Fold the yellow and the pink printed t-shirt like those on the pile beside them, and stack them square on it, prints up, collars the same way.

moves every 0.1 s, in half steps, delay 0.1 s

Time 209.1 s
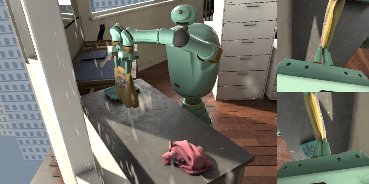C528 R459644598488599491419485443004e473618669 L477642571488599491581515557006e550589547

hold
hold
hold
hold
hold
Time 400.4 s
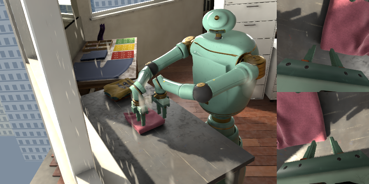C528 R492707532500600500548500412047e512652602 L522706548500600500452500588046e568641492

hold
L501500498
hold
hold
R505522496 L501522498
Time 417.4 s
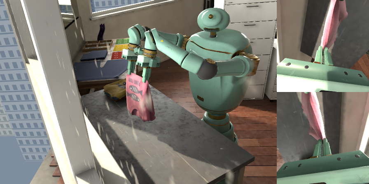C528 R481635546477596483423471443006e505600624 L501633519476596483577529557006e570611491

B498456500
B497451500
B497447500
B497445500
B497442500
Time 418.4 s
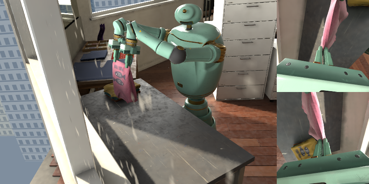C528 R456634600477596483423471443006e480600676 L476633573476596482577530557006e546611543

B497439500
B497441500
B496443500
B496445500
B497448500
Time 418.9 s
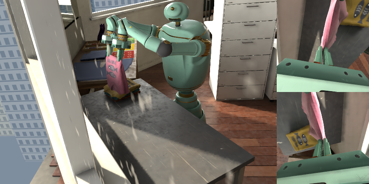C528 R442635629477596483423471443006e466600706 L462633602476596482577529557006e532611573

B498453500
B498458499
B498462500
B498467500
B498472500
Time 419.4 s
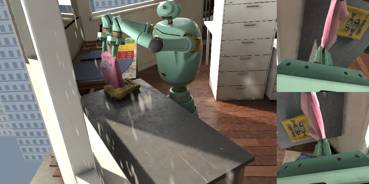C528 R432635650477596483423471443006e456600728 L452633623476596482577530557006e521611595

B499478500
B499484500
B499490500
hold
hold
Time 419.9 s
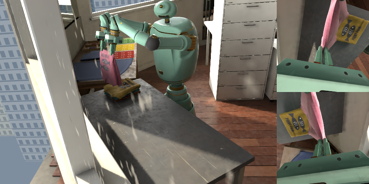C528 R428635659477596483423471443006e451600738 L448633632476596482577530557006e517611605

hold
hold
hold
hold
hold
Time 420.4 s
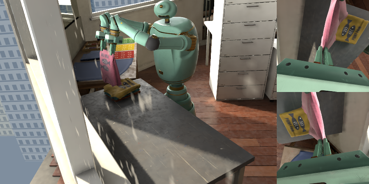C528 R428635659477596483423471443006e451600738 L448633632476596482577530557006e517611605

hold
hold
hold
hold
hold
hold
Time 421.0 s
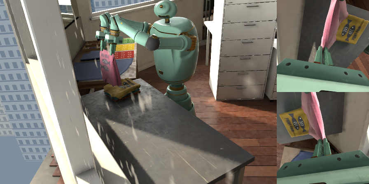C528 R428635659477596483423471443006e451600738 L448633631476596482577529557006e517611605

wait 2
R485502490 L484500491
R469504481 L469504481
R462506478 L463506476
R463504476 L463506476
R463502476 L463504479
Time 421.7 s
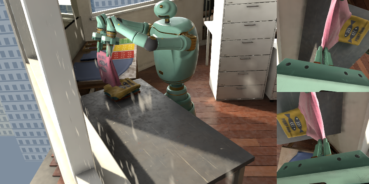C528 R422636655477596483423472443006e452602733 L442634627477596483577529557006e515612608

R463502476 L462502478
R463504476 L463504476
R463506476 L465508477
R469516478498500503500 L469516481
R476528483 L476526483
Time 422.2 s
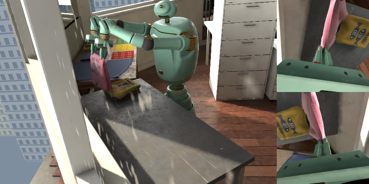C528 R412638649477596483423472443006e456604721 L432636621477596483577529557006e510614617

R477532484 L477532484
R479532485 L479532485
R488528489 L487528491
R498524496 L498524499
R503520502 L503520502
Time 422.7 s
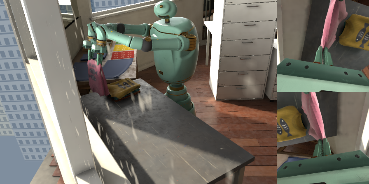C528 R407646645476596483423471443006e458610714 L427645618477596483577529557006e507617621

R505520503 L503522502
R503522502 L503522502
R503522502 L505520503
R510512507 L513514506
R518506513 L518506513
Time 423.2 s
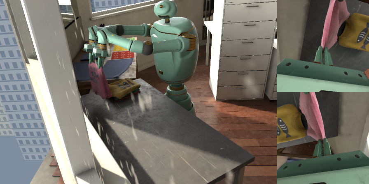C528 R408652645476595482423470443006e455613717 L428651618476595482577530557006e508622617

R523504516 L521504515
R522504518 L521504515
R520504517e489490529 L521504515
R521504515e490494527 L521504515
R524502517e490496525 L524504517
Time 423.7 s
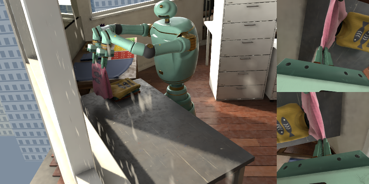C528 R413654649476595482423470443006e451613726 L433652622476595482577530557006e511625612

R528504520501502498500 L526506519
R527504521 L528504520
R528506520 L528504520
R526504519 L526504519
R526504519 L526504519
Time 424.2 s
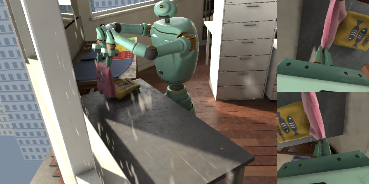C528 R420655654476595483423470444006e449612734 L440654627476595482577530557006e514627607

R528504520 L526504519
R525504520 L524504517
R516502512 L516502512
L507500505
hold
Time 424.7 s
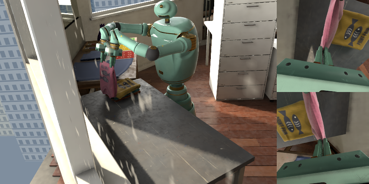C528 R425656658476596482423470444006e447612740 L445655631476595482577530557006e516627604

hold
R502498501
hold
R500498503
L499498502
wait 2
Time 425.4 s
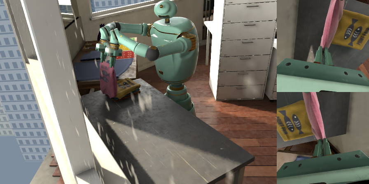C528 R425656658476596483423471443006e447612740 L445655631476596482577530557006e516627604

hold
R511504508 L513504509e502510497
R522510518 L524510517
R527512521 L528512520
R528512520 L528512520
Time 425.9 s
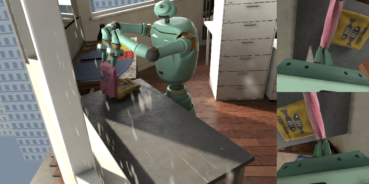C528 R428658661476595482423470444006e447612742 L448657633476595482577530557006e516628603

R526512519 L526512519
R526512519 L526512519
R527512521 L528510520
R527512521 L528512520
R528516520 L528516520
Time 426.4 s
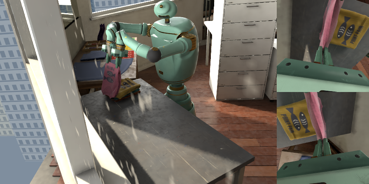C528 R435662666476595482423470444006e446612748 L455660638476595482577530557006e518628600

R528520520 L528520520
R529522521 L529520521
R528520522 L529520521
R529520521 L529520521e502514497
R529522521 L529520521
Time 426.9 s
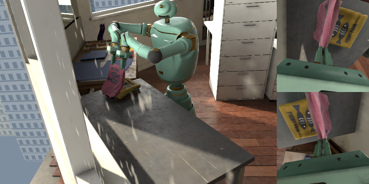C528 R442667671476595482423470444006e445614753 L462666644476595482577530557006e520629599

R529522521 L529520521
R529520521 L529520521
R525522520 L526522519
R522522518 L523522516
R521522515 L521524515
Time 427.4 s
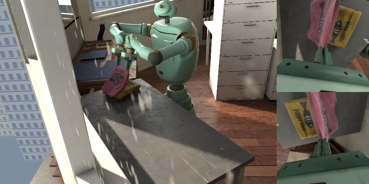C528 R450673677476595482423470444006e445616756 L469672649476595482577530557006e520632598

R521522515 L523524516
R523524516 L523522516
R523524516 L523522516
R521522515 L521522515
R521522515 L521522515e499520504
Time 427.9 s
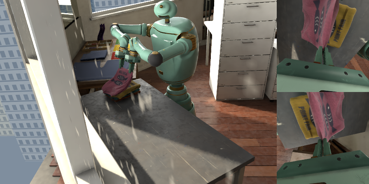C528 R455680681476595482423470444006e444619758 L475678653476595482577530557006e520635598

R518524513 L520522514
R515522510 L514522512
R513522509 L512522511500502500500
R512522511 L513522509
R510522510 L514522508
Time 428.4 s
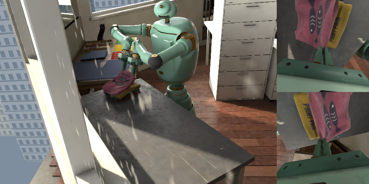C528 R459686684476596482423470443006e444622759 L479685656476596482577530556006e520639599

R511520508 L513520509
R508512506 L508512506
hold
hold
hold
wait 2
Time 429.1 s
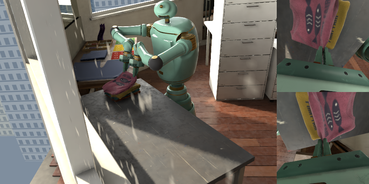C528 R461690685476596482423470443006e444625760 L481688658476596482577530556006e520642600

R500500497 L500500500
hold
hold
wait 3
R502506504499502504500 L503506502499500502500
R505512506498502506500 L507512505497500505500
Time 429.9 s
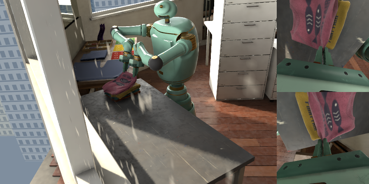C528 R461690685476596482423470443006e444625760 L481688657476596482577530556006e520642600

R510514507497500505500 L510514507495500507500
R508514506495500507500 L510514507495500507500
R508514506495500507500 L508514506497500505500
R508516506495500507500 L508514506497502505500
R507518505494500508500 L508518503494502508500
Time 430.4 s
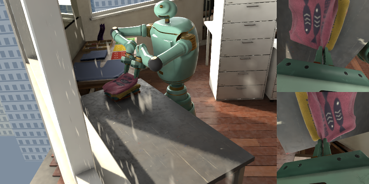C528 R463694686471593479425464445006e444628760 L483692659472594479575535555006e520644601

R507522505493500510500 L507522505493500510500e499520509
R507524505493500510500 L507522505492500511500e498520513
R505520503491500509500 L507520505493500510500
R503512502 L503512502495500507500
R502504501498500503500
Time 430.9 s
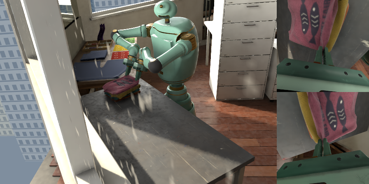C528 R464699687464589473428455447006e444634760 L484698660464589474572545553006e519648604

hold
hold
hold
R502498501500502500510 L502498501500500500505
R503498502500502500518 L503498500500500500517
